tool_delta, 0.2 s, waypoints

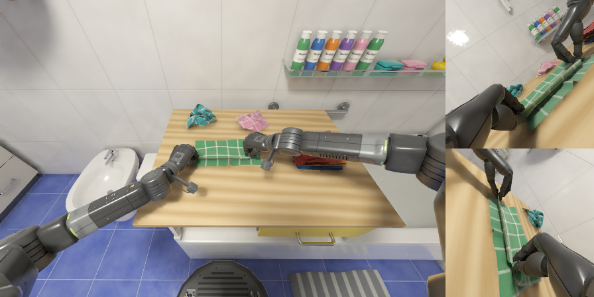R 112 525 447, -2 97 25, -78 -17 61, 0, tips 14 40 126, 23 52 126, 3 52 126, -12 47 122, -27 49 110. L -114 523 428, 20 81 56, -27 59 -76, 0, tips 13 -41 125, 22 -51 126, 4 -47 125, -13 -47 122, -28 -49 109. Base. Head 0 45. Camera 1372, 0 74 67, 100 0 0

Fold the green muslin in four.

R502497504500500499500t502518494i497488496m501494497r500500500l500500500 L501505503500500500500t503489497i499508497m500500500r500500500l500499500 B500500500
